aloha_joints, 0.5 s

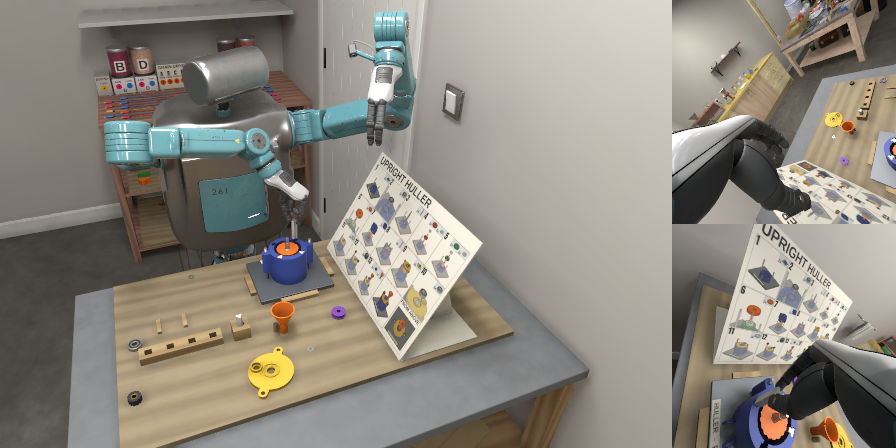R joints 131 6 -98 115 79 -59 73, 393 106 179, -2 -1 -100, 71 70 -2, 3, tips 15 33 124, 16 57 126, 7 44 64. L joints 126 41 -50 77 89 -110 11, 520 262 449, 0 1 -100, -86 50 0, 68, tips 15 -5 124, 23 -88 126, 7 -88 125. Torso joints 203. Base. Camera 1429 -210 881, -77 32 -55, 38 93 1
[2.194, 0.711, -0.878, 1.340, 1.557, -1.927, 0.186, 0.71, 0.015, -0.005, 0.124, 0.023, -0.088, 0.126, 0.007, -0.088, 0.125, 2.284, 0.111, -1.713, 2.005, 1.373, -1.036, 1.270, 0.03, 0.015, 0.033, 0.124, 0.016, 0.057, 0.126, 0.007, 0.044, 0.064, 0.203, 0.000, 0.000, 0.000]

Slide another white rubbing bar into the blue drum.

[2.194, 0.711, -0.878, 1.341, 1.557, -1.927, 0.186, 0.71, 0.015, -0.005, 0.124, 0.023, -0.088, 0.126, 0.007, -0.087, 0.125, 2.259, 0.140, -1.723, 2.022, 1.340, -0.991, 1.204, 0.00, 0.016, 0.043, 0.122, 0.018, 0.046, 0.122, 0.007, 0.044, 0.063, 0.203, 0.000, 0.000, 0.000]
